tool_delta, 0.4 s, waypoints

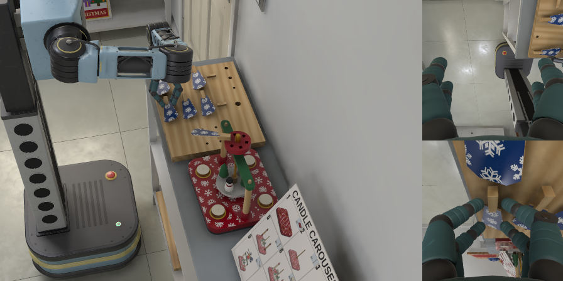R -90 1422 1385, 13 87 -48, 97 0 25, 21, tips 19 -18 131, 19 19 131, -19 18 131, -19 -18 131. L -113 1156 1724, 0 100 0, 23 0 -97, 112, tips 19 66 131, 19 -66 131, -19 -66 131, -19 66 131. Base. Camera 1475, 3 76 65, 100 -4 0

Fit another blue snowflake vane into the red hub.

R500500500500500500483t500510500i500490500m500490500r500508500 B500500500
